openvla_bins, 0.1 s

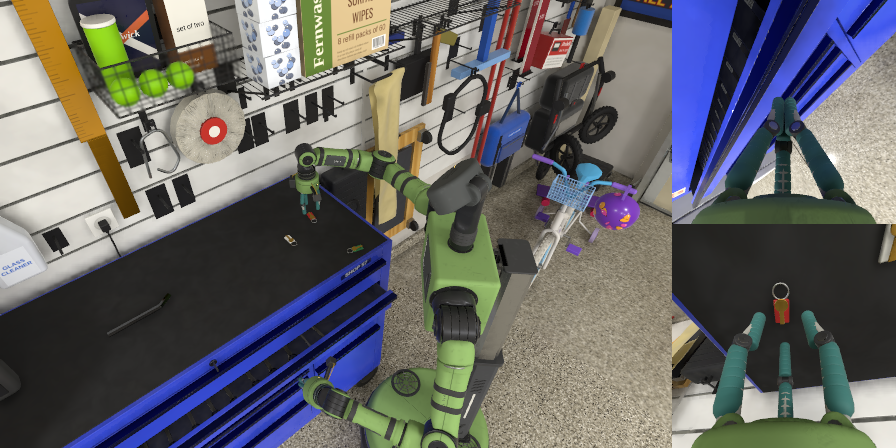R -99 -66 1617, 2 73 68, -56 58 -60, 49. L -106 503 1378, -47 7 88, 88 6 47, 2. Camera 1376, -2 -73 -68

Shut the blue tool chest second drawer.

128 130 131 128 128 128 121 126 127 130 128 128 128 0
